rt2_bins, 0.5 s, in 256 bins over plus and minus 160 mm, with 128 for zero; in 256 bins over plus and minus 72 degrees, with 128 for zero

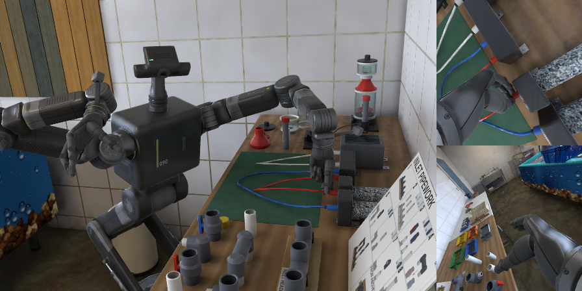R 363 -414 306, 87 -10 -48, -16 -99 -7, 96, tips 15 -12 123, 21 106 124, 4 106 125, -13 107 122, -28 104 102. L 600 208 43, 30 -47 -83, 43 -71 56, 3, tips 14 -37 124, 23 -58 124, 5 -52 126, -11 -43 56, -22 -42 51. Base. Camera 1258 -855 669, -68 64 -35, 70 71 -7

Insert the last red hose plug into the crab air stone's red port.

0 129 128 128 128 128 128 0 128 128 128 128 128 128 128 128 128 128 128 128 128 128 128 125 126 128 128 128 128 162 125 166 139 130 106 132 129 98 135 128 130 135 128 130 135 128 128 128
